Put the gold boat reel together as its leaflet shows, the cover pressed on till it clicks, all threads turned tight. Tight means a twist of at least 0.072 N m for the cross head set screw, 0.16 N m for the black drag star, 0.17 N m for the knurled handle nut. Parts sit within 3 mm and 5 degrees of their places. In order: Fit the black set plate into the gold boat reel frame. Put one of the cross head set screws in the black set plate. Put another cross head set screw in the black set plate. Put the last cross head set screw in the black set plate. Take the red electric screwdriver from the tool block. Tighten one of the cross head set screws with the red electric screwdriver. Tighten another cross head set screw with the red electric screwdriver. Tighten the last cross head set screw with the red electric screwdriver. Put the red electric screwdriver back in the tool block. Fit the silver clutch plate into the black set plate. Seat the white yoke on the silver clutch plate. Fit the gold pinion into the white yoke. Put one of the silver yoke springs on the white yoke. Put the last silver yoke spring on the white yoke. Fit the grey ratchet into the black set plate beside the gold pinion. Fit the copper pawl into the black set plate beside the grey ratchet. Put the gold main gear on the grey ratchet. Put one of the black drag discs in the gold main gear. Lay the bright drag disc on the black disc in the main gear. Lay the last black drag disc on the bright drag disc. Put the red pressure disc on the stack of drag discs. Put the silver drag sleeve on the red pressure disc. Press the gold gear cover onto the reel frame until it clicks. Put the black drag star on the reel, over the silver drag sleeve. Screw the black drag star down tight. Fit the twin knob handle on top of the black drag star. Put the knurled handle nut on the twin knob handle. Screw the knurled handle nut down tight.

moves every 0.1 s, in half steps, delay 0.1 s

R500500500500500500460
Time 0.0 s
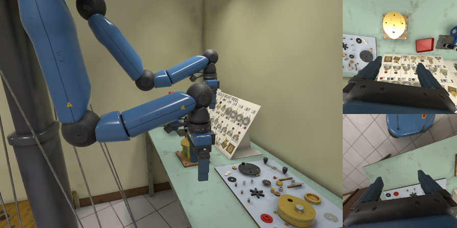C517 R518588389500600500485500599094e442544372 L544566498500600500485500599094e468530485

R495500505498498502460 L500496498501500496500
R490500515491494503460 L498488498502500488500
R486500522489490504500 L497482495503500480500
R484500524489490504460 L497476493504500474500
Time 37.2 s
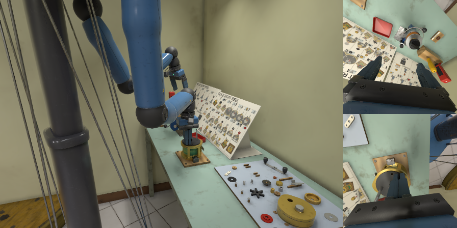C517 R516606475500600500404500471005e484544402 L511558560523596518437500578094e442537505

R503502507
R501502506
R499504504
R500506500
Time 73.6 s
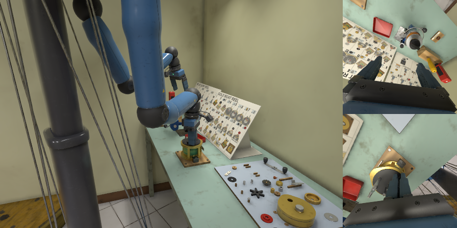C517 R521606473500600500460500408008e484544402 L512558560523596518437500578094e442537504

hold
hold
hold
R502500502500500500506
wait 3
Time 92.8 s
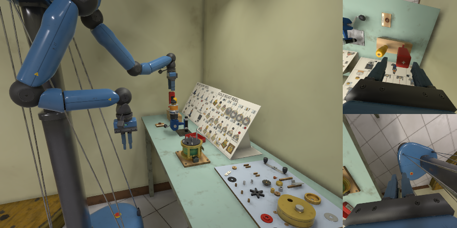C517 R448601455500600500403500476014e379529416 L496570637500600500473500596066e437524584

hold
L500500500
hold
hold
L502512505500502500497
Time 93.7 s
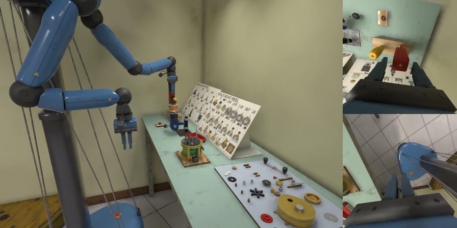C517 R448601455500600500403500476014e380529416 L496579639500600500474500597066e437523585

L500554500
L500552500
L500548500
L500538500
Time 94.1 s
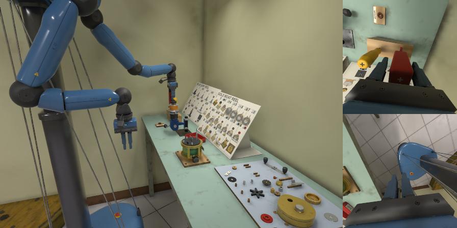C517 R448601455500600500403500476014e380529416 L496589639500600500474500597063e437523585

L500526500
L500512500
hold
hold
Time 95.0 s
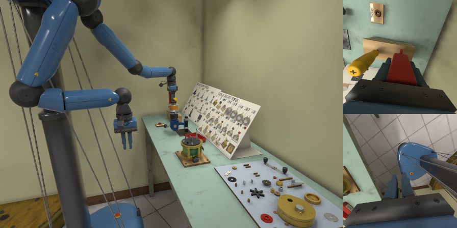C517 R448601455500600500403500476014e380529416 L496594639500600500474500597046e438522586

L500500500500500500490
L500500500500500500490
L500500500500500500490
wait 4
L500478500
L500454500
L500432500
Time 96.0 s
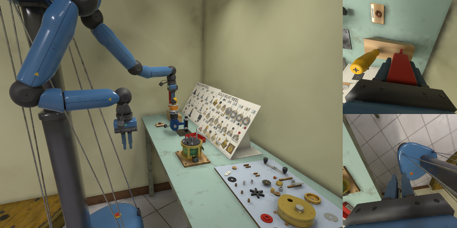C517 R448601455500600500403500476014e380529416 L496591639500600500474500597046e438522585

L501418498
L499418497
L499428497
L504442497
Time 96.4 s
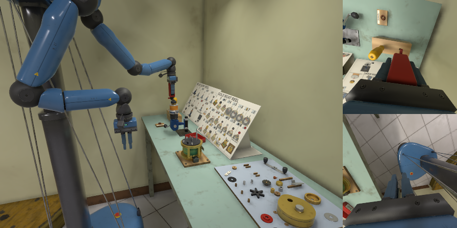C517 R448601455500600500403500476014e380529416 L496575639500600500474500597046e437523585

L510456493
L520472481500504500500
L533482467500506500500
L547482451500508500500
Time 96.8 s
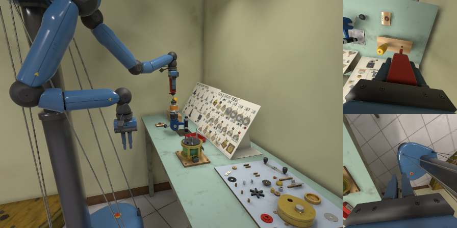C517 R448601456500600500403500476014e380529416 L499567636500600500476500597046e439522585

L557482440500510500500
L565480431500510500500
L572478427500512500500
L574478427500512500500
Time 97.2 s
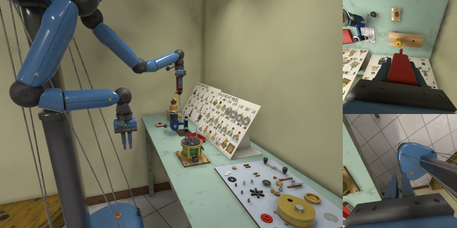C517 R448601455500600500403500476014e380529416 L513563622500600500483500599046e446520580

L572480426500512500500
L572478427498512499500
L569478424499512497500
L553484415501514498500
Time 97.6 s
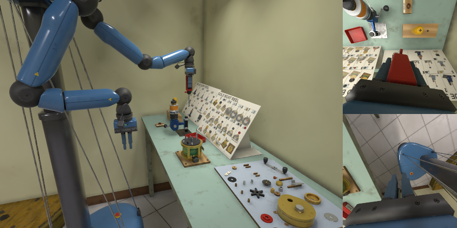C517 R448601455500600500403500476014e380529416 L531559604500600500494500600046e458512573

L532490404500514500500
L508498398500512500500
L488504397500512500500
L480508398498514499500
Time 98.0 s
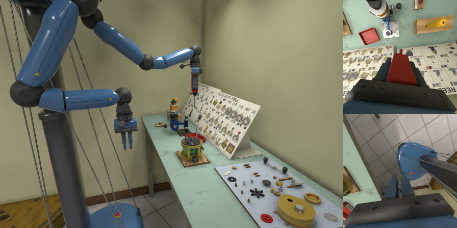C517 R448601455500600500403500476014e380529416 L535558584500600501503499600046e460513564

L478508397498512499500
L478508397499512502500
L478508397499512502500
L478510397500512500500
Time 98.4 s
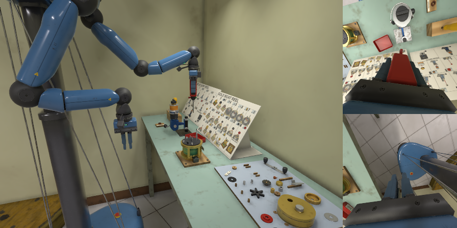C517 R448601455500600500403500476014e380529416 L530561561500600500513500599046e454521553

L479508398500512500500
L480508398500512500500
L478508397500512500500
L478508397498512499500
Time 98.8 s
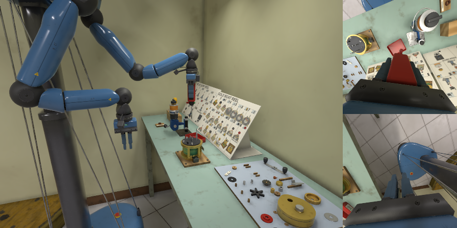C517 R448601455500600500403500476014e380529416 L525563535500600501523499597046e448527541

L480508398497512501500
L479508398499512502500
L480506398500514500500
L481506405500512500500
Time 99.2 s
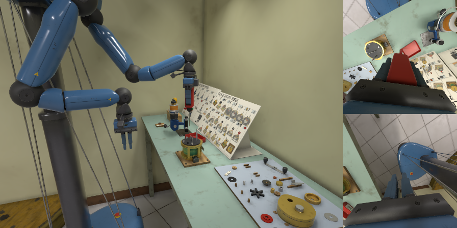C517 R448601455500600500403500476014e380529416 L521565515500600500531500595046e446527534

L482506412498510499500
L484504426498508499500
L486504440500508500500
L490502456500506500500
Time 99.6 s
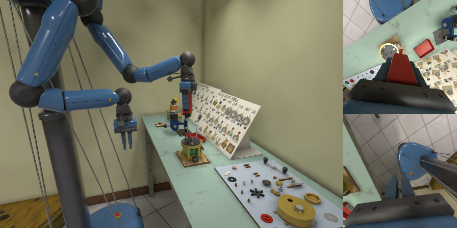C517 R448601455500600500403500476014e380529416 L517567496500600500538500592046e444527526

L495500469
L497498483498502499500
hold
hold
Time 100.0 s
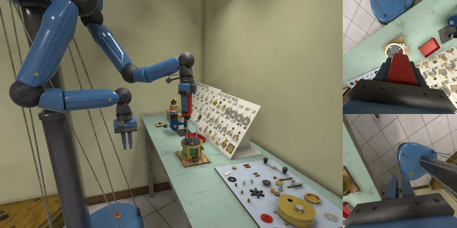C517 R448601455500600500403500476014e380529416 L516568490500600500541500591046e444526522

hold
hold
hold
L500502500
L502510501
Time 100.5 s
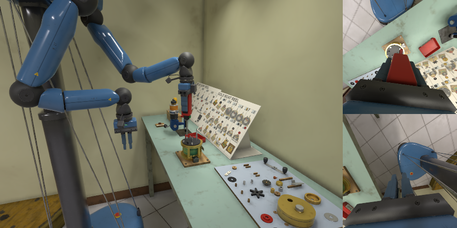C517 R448601455500600500403500476014e380529416 L516568491500600500541500591046e444526523

L501516503
L501516503
L502514501500500500500
hold
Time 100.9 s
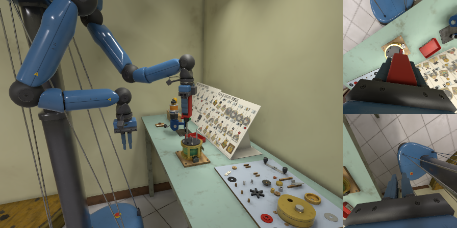C517 R447601455500600500403500476014e380529416 L516570491499600500541500591046e445525523

hold
L502512501
hold
hold
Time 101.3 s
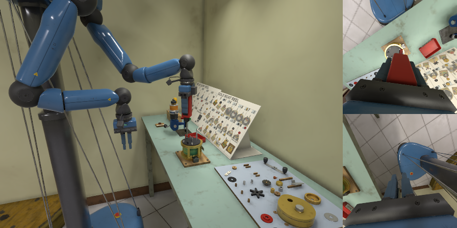C517 R448601455500600500403500476014e380529416 L516570491499600500541500591046e445525522

L500510500
hold
hold
hold
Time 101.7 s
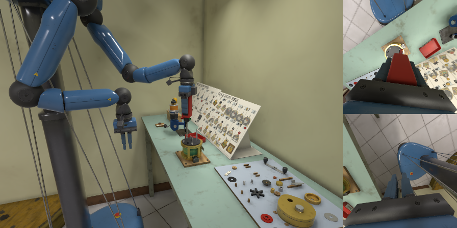C517 R448601455500600500403500476014e380529416 L516571491499600500541500591046e445526522

L502510501
hold
hold
L500510500
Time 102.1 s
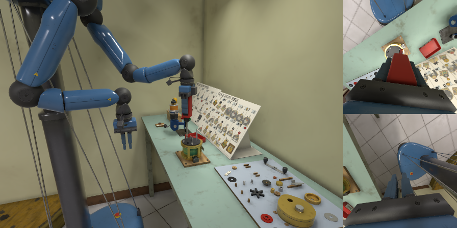C517 R448601455500600500403500476014e380529416 L516571491499600500541500591046e445526522

hold
hold
L502510501
hold
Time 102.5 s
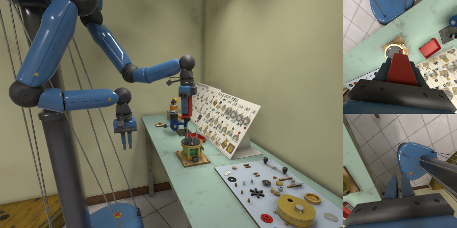C517 R448601455500600500403500476014e380529416 L516571491499600500541500591046e445526522

L500512500
hold
hold
L502510501
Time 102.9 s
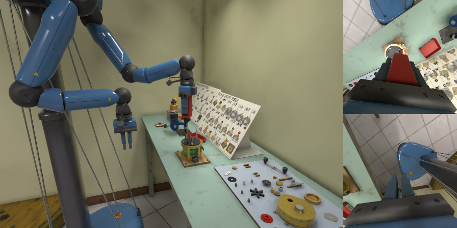C517 R448601455500600500403500476014e380529416 L516571491499600500541500591046e445526522

hold
hold
L500512500
hold
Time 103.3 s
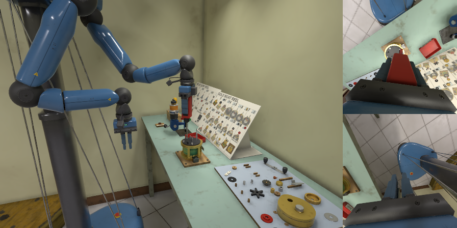C517 R448601455500600500403500476014e380529416 L516571491499600500541500591046e445526522

hold
L502510501
hold
L502510501
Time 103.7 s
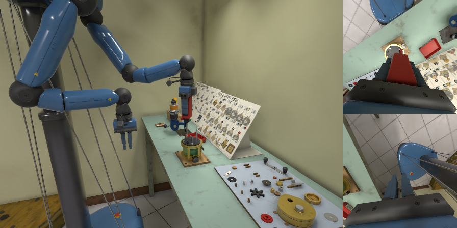C517 R448601455500600500403500476014e380529416 L516571491499600500541500591046e445526522

L500512500
hold
hold
hold
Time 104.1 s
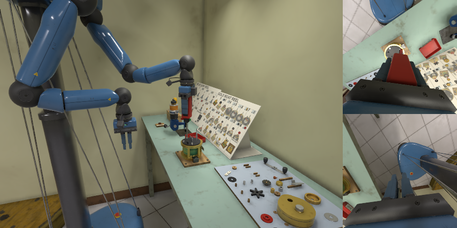C517 R448601455500600500403500476014e380529416 L516571491499600500541500591046e445526522

L502510501
L502512501
hold
hold
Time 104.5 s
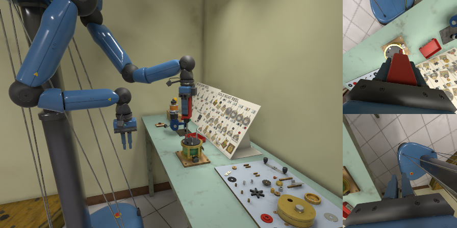C517 R447601455500600500403500476014e380529416 L516572491499600500540500592046e445526523

hold
hold
hold
hold
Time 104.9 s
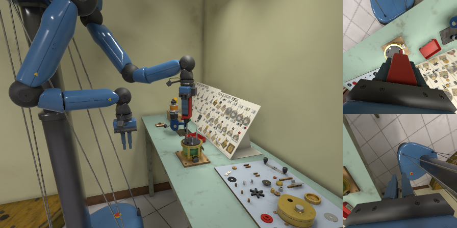C517 R447601455500600500403500476014e380529416 L516572491499600500539500592046e445526522

hold
hold
hold
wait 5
L500508500501496498500
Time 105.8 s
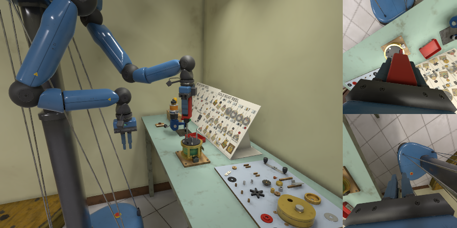C517 R447601455500600500403500476014e380529416 L516572491499600500539500592046e445526523

L500504500501490498500
L502496501498490499500
L502486501
L499478497
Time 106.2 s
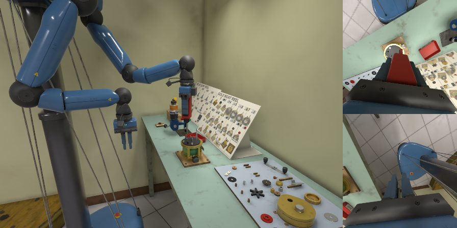C517 R448601455500600500403500476014e380529416 L516571491499600500534500594046e444526523

L495480491501502498500
L491488482
L487496472500504500500
L484498464500508500500
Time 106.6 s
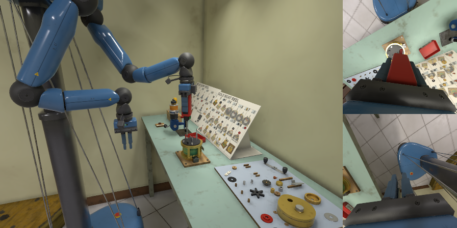C517 R448601455500600500403500476014e380529416 L515568489500600500535500594046e444526522

L484498464500508500500
L486498469500506500500
L489498477500504500500
L494498489
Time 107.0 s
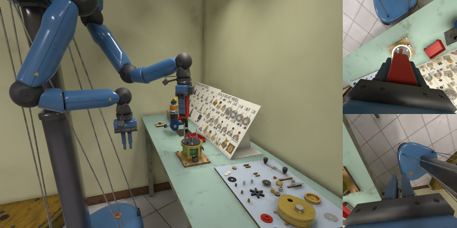C517 R448601455500600500403500476014e380529416 L512569481500600500540500592046e443526519

L499498497
L500498500
hold
hold
L498502499
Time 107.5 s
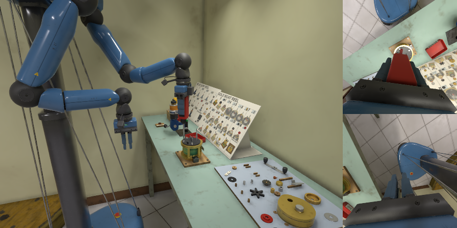C517 R448601455500600500403500476014e380529416 L511569480500600500540500591046e443525518

L497508501
L497512501
L499514502
L500516500
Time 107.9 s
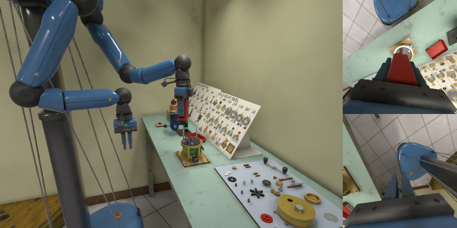C517 R448601455500600500403500476014e380529416 L511570480500600500540500591046e442526518

hold
L500514500
L500512500499502502500
hold
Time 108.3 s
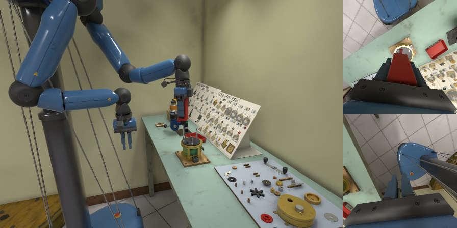C517 R447601455500600500403500476014e379529416 L511570480500600500540499591046e443525518

hold
hold
hold
hold
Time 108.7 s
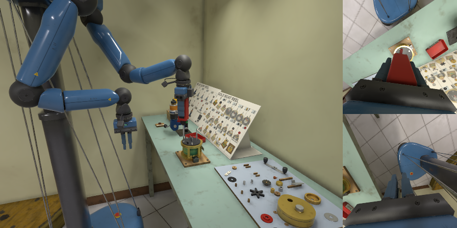C517 R448601455500600500403500476014e380529416 L511571480500600500541500591046e443525518

L500512500
hold
hold
hold
